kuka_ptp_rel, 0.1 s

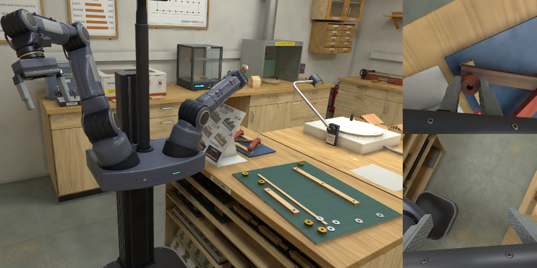R joints 25 -25 -7 95 2 89 -66, 253 -389 441, 35 20 -91, 50 -86 0, 110. L joints 113 51 -47 65 55 71 -10, -319 599 78, 1 0 -100, 49 87 1, 25. Torso joints 589. Base. Camera 1236 -487 675, -80 50 -33, 51 86 4

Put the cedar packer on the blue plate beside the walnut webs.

L: PTP_REL {A1 0.46, A2 -0.10, A3 0.69, A4 0.87, A5 0.99, A6 -0.77, A7 -1.23}
L: GRIP(12.8)
